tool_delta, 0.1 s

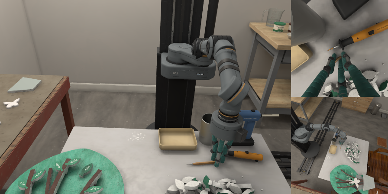R 271 660 625, 0 100 0, 99 0 12, 22. Base. Camera 673, 0 52 85, 100 0 0

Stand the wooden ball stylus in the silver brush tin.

R501500503501500500490
